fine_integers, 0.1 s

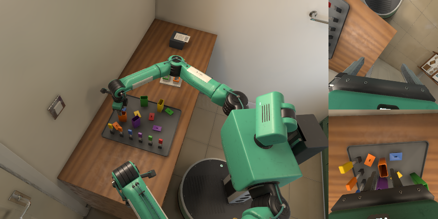R 669 -379 936, 0 0 -100, -28 -96 0, 40. L 617 117 1092, 0 0 -100, 0 100 0, 110. Base. Camera 558 349 2052, -11 -54 -84, -99 11 6
66885,-37925,93559,31086,-4422,8,4014,61742,11709,109240,4,-31400,-24,11000,0,0,0

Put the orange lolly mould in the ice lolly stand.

66907,-37944,93365,31100,-4391,40,4014,61741,11716,109222,6,-31391,-14,11000,2,-1,0
